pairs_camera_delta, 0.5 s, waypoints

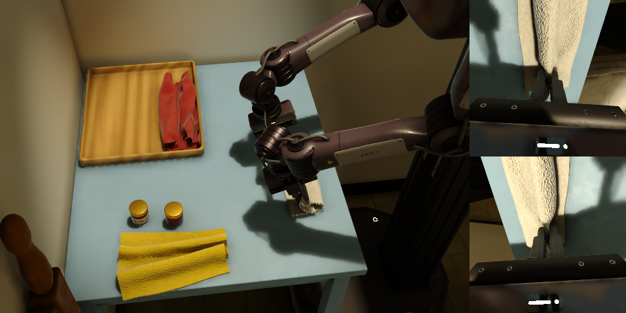R 129 -37 1372, 37 58 73, -92 33 21, 6. L 160 95 1257, 37 58 73, 92 -33 -21, 7. Base. Camera 1039, 0 -66 -75

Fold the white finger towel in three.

R: position x=+0 y=+0 z=+0 rotation rx=+0.0 ry=-0.6 rz=+0.6 grip=+24 | L: position x=+0 y=+0 z=+0 rotation rx=+0.0 ry=+0.0 rz=+0.0 grip=+23 | base forward=+0 left=+0 turn_left=+0.0
